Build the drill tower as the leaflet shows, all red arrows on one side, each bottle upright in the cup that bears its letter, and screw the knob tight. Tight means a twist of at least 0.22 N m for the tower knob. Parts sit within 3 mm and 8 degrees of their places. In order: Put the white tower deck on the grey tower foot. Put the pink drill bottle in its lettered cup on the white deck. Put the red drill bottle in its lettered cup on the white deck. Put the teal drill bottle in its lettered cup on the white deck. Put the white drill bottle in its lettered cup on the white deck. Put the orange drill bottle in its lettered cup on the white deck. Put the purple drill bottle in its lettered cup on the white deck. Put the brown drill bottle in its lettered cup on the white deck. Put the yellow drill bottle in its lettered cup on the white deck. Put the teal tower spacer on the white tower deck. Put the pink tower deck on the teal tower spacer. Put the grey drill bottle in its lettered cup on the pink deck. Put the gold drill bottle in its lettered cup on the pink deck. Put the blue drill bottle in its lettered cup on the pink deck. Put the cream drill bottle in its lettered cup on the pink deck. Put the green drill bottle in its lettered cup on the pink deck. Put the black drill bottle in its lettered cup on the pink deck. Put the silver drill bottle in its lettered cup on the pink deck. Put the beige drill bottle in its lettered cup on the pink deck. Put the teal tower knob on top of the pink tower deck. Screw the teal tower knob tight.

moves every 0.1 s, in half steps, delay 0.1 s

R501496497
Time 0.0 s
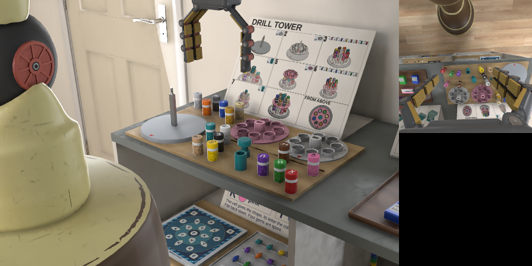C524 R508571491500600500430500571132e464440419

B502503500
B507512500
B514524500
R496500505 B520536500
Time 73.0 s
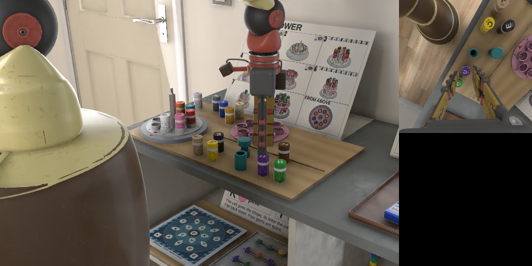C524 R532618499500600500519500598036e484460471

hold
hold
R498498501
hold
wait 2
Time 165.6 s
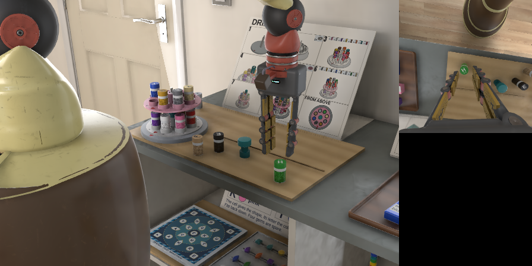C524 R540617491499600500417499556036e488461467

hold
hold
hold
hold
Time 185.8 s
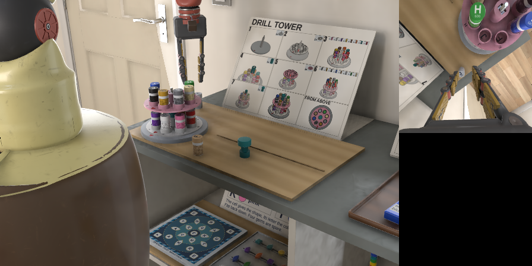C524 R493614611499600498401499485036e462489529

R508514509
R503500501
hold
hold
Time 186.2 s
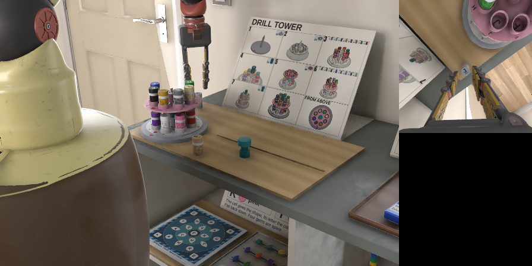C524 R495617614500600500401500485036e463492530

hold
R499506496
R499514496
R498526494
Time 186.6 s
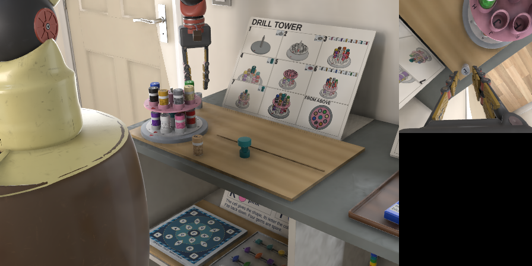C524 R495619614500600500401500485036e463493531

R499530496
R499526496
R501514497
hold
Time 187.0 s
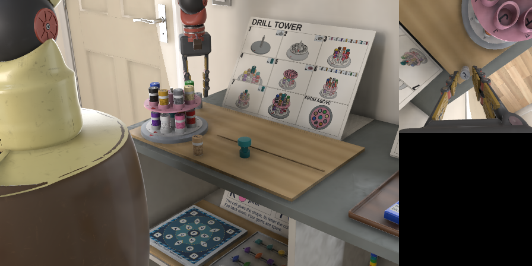C524 R495625614500600500401500485036e463496532

R499498496
R499496496500500500481
hold
hold
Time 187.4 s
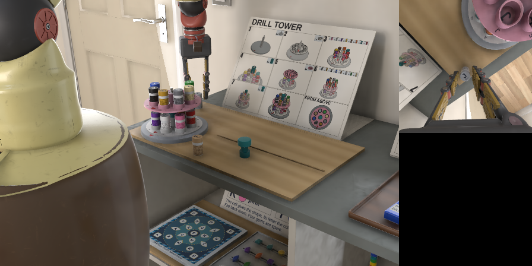C524 R495626613500600500401500485036e463497532

R499496498
hold
hold
hold
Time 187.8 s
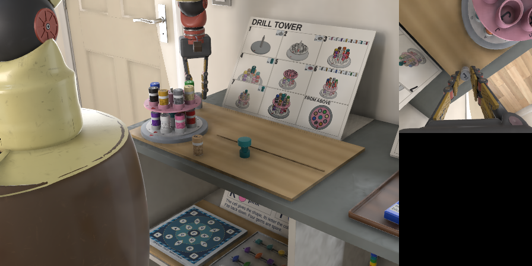C524 R494626614500600500401500485025e463497532

hold
hold
R501496497502500499490
hold
hold
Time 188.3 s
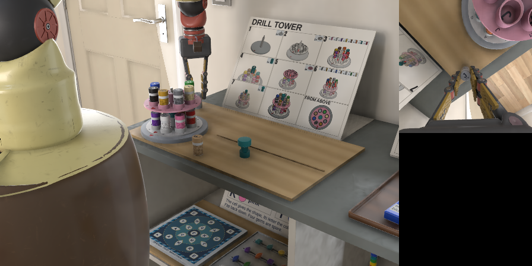C524 R495626614500600500401500485025e463497532

hold
hold
hold
R499488496
R499478496
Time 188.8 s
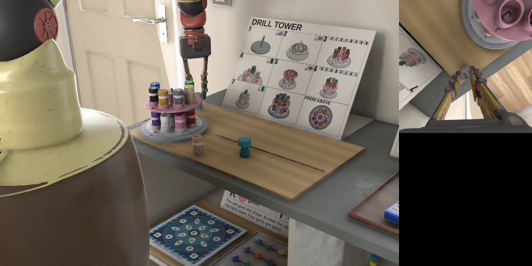C524 R495626614500600500401500485025e463496532

R498458494
R495440486
R491418472
R482410452
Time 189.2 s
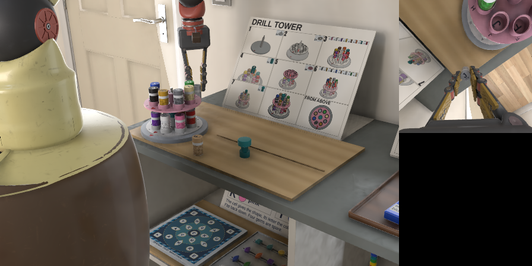C524 R494617612501600501401501485025e462491530

R473404429
R465408413
R463414407
R464426408
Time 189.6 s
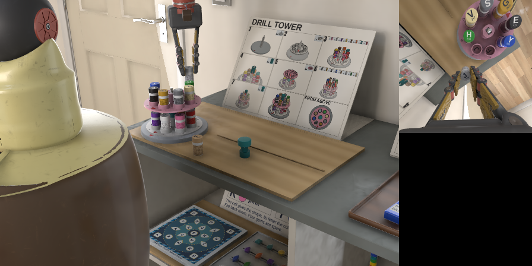C524 R487596595501600502401501485025e456467513

R472448427
R480470446
R489488469
R495494486
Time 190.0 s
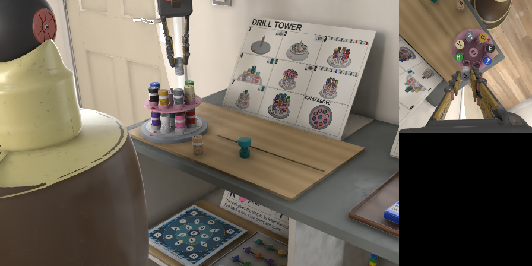C524 R483589584501600501401501485025e453458505

hold
R499496496
hold
hold
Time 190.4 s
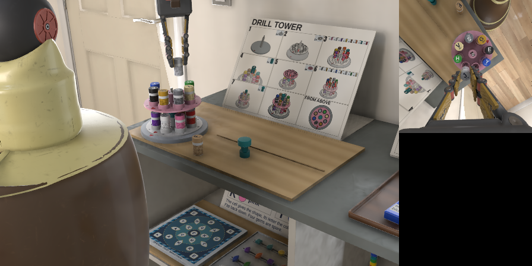C524 R482589584500600500401500485025e452458504

R499496496
hold
R501498497
R501504497
R501514497
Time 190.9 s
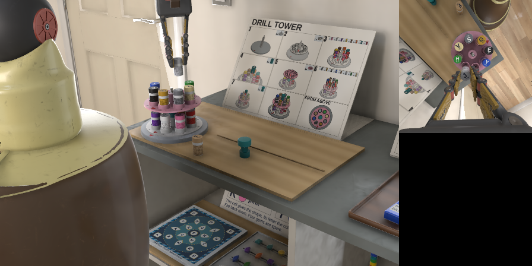C524 R482589583500600500401500485025e452458504

R501532494
R501544494
R499546496
R499538498
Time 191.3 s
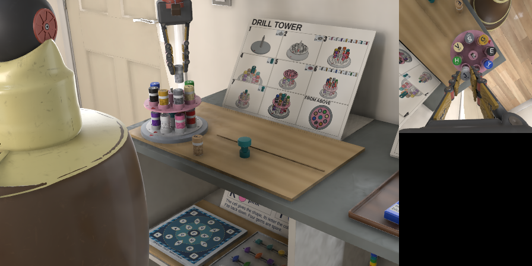C524 R483596583500600500401500485025e453461507

R499530496
R499522496
R499512496
R501506497
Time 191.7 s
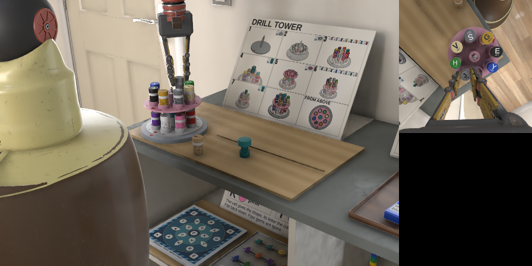C524 R483603583500600500401500485025e454464509

hold
hold
hold
R499498496500500500514
R499498496500500500511
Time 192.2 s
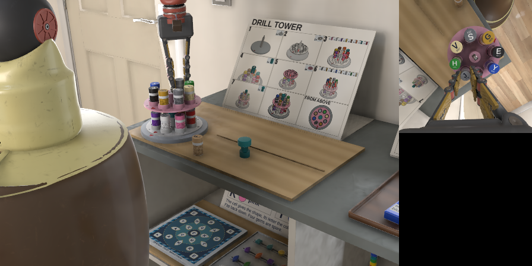C524 R483604583500600500401500485025e455465510

hold
hold
hold
hold
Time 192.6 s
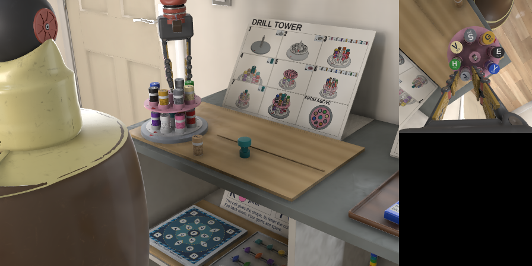C524 R483605583500600500401500485036e455465510

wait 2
R501490497
R501480497
R501464497
R501454494500502500500
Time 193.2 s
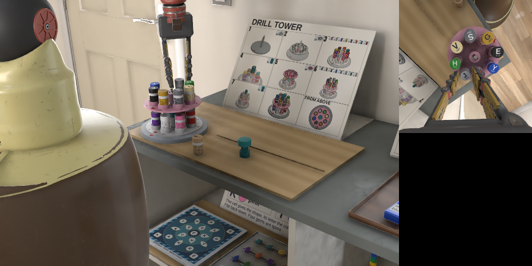C524 R483603583500600500401500485036e454464509

R503456486500506500500
R505468472500510500500
R510482450500520500500
R517492428500528500500
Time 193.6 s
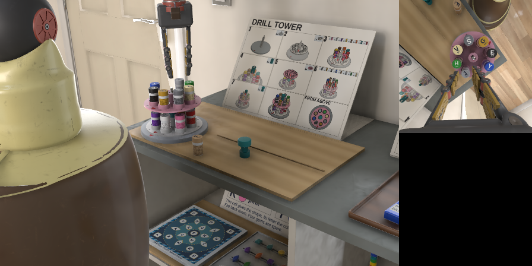C524 R483596581500600500401500489036e453459505

R521496406500538500500
R524496392500544500500
R524496385498546501500
R525498384498546501500
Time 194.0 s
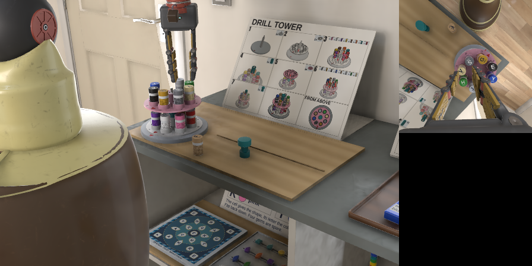C524 R487595563500600501401500515036e454453494

R526500388500546500500
R524506392498544501500
R519524407497538499500
R517546426497530499500
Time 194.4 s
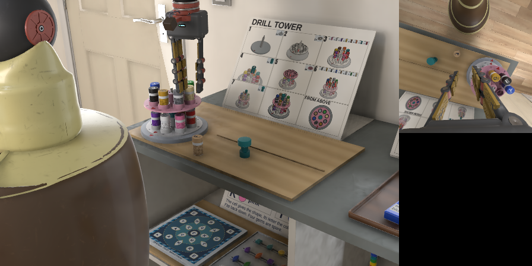C524 R492596540500600501411499546036e455448482

R510568450497520499500
R507576471499512498500
R501572487
R501556494
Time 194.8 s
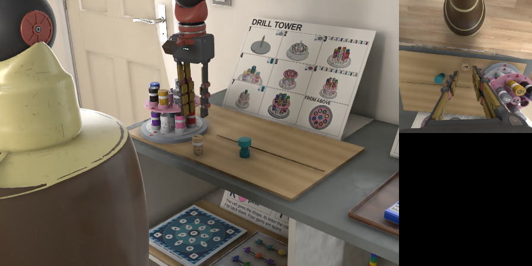C524 R495609529500600500420500560036e461453483

R499532496
R499512496
R499500498
hold
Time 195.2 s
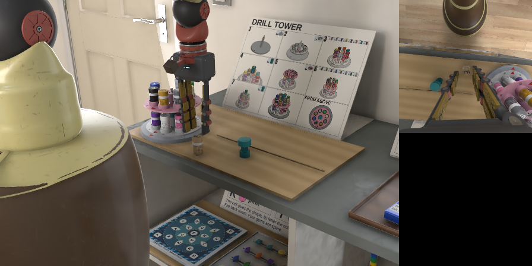C524 R495618529500600500420500560036e464457487

hold
hold
hold
R499498498
R497506499
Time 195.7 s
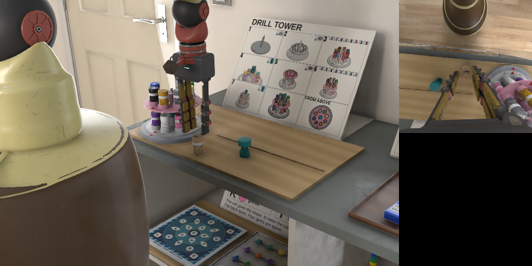C524 R495618529500600500420500560036e464458488

R497514499
R497524499
R499530498
R501526497
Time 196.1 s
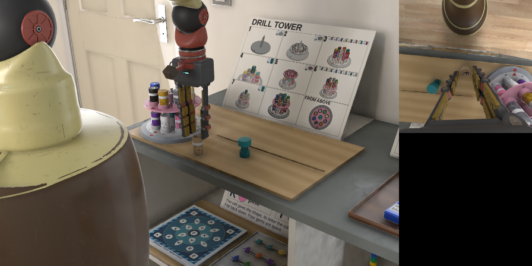C524 R494622530500600500420500560036e465460489

R501514497
R501504497
hold
hold
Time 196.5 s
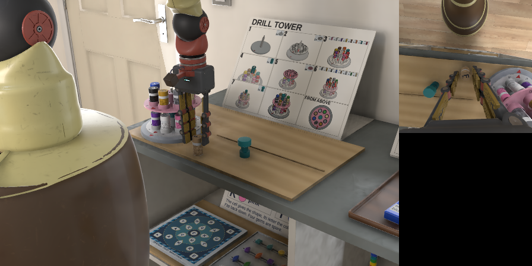C524 R495625529500600500420500560036e466463492

R499496498500500500481
hold
hold
hold
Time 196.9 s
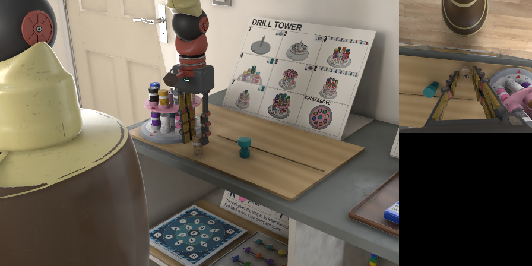C524 R494625530500600500420500560036e466463492

hold
hold
hold
hold
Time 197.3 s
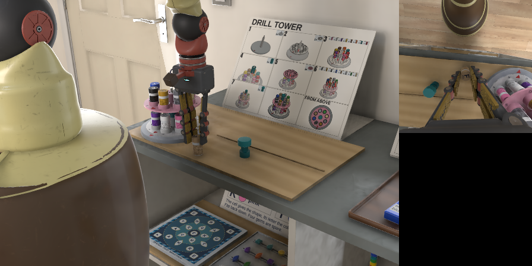C524 R494625530500600500420500560025e466463492

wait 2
R501490497
R501478497
R501454497
R499432496
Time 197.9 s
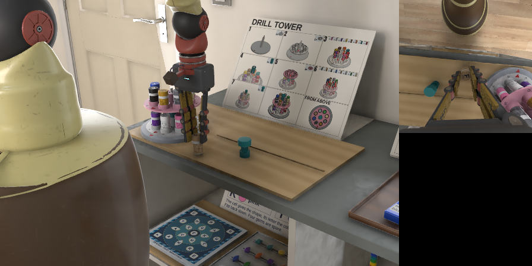C524 R495624530501600500420500560025e466461491

R499414498
R498406501
R496402515498502501500
R489404529499506503500
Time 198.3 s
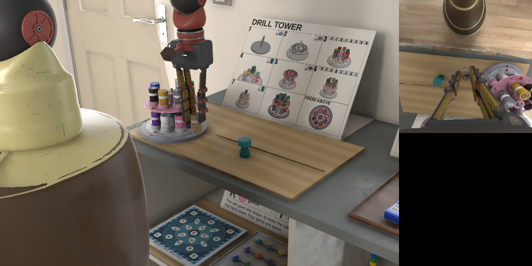C524 R494608530501600501420500560025e459452482

R477414555498508501500
R468428577498510501500
R460454597498514501500
R456476610501516502500
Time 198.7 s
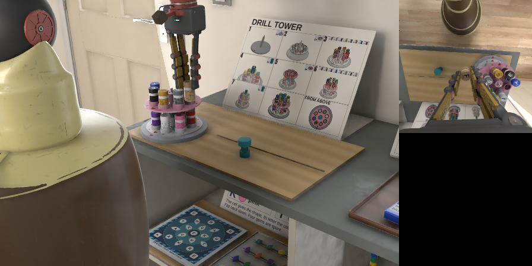C524 R489589543501600499424501565025e451446481

R454492614501516502500
R454496614503516501500
R454498606503516501500
R457498597503514501500
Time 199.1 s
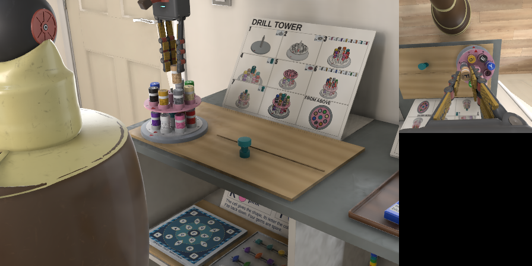C524 R481587564501600499431501572025e450449491

R465502577503512501500
R475504556503508501500
R487502531
R493500512503502501500
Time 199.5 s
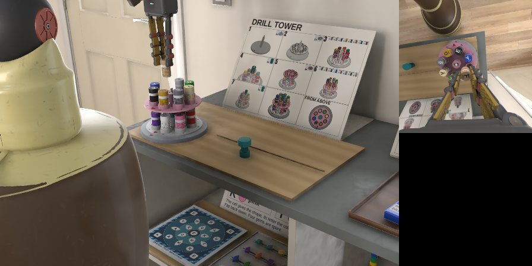C524 R473588582501600499437501578025e448455503

R500500500
R501498497
hold
hold
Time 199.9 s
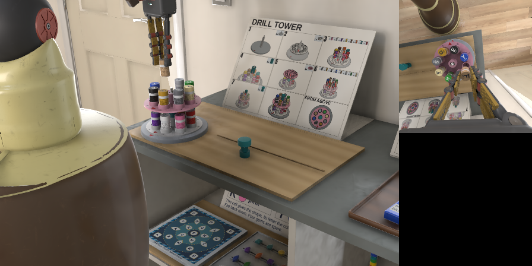C524 R473589583500600500438500578025e448456503

hold
hold
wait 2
R499504498
R499516498
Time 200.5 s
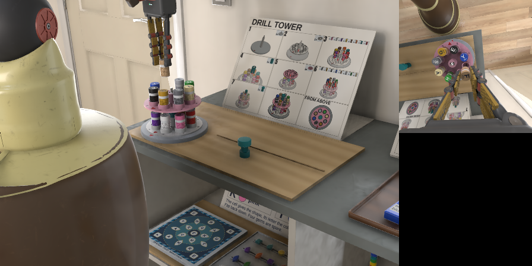C524 R473589583500600500438500578025e448456503

R499532498
R499544498
R499546498
R501540497
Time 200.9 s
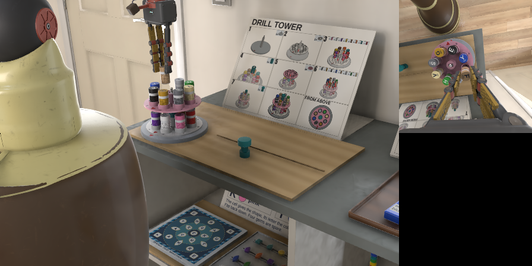C524 R472595583500600500438500578025e448459506

R499530496
R499520496
R499512496
R499506496
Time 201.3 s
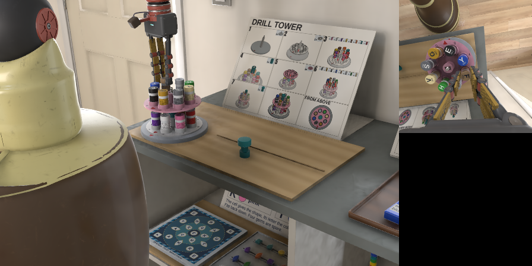C524 R472603583500600500438500578025e449462509

hold
hold
R501500497500500500514
R501498497500500500511
hold
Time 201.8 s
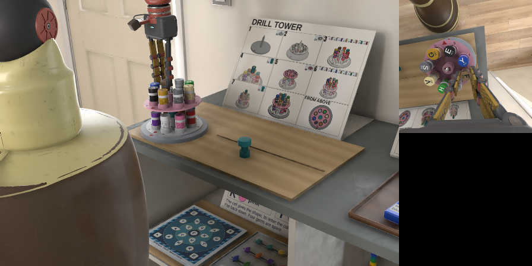C524 R472604583500600500438500578025e449463510

hold
hold
hold
hold
